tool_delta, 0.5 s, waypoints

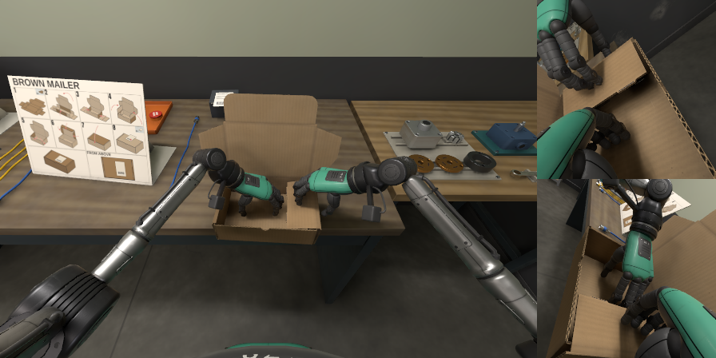R 112 474 343, -14 99 8, -89 -16 43, 54, tips 15 12 125, 21 79 126, 5 83 125, -12 80 122, -27 84 110. L -23 536 367, 1 100 0, -100 1 -8, 73, tips 15 -2 124, 21 -89 126, 4 -91 125, -13 -93 122, -27 -92 108. Base. Head 0 46. Camera 552, 0 74 68, 100 0 0

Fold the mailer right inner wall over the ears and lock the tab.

R478507517504494471446t504545486i499472493m499484497r500490500l500489499 L501502513498501500501t500499500i500497500m500500501r500500500l499498500 B500499500
